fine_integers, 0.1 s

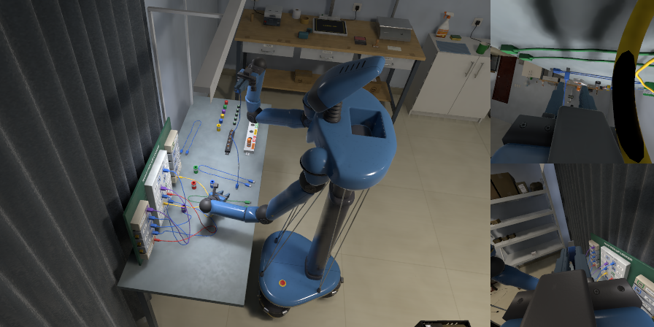R 460 -153 716, 34 94 -9, 94 -34 0, 15. L 501 -37 70, -30 -82 -50, 94 -34 0, 32. Base. Camera 276 1291 1686, 6 -70 -71, -99 -14 5
46013,-15262,71640,-15352,-10763,-14022,1471,50110,-3735,7046,18892,13271,-10982,3170,0,0,0

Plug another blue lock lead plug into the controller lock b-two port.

45964,-15258,71619,-15362,-10776,-14014,0,50092,-3715,7039,18885,13317,-10965,3170,18,1,-2
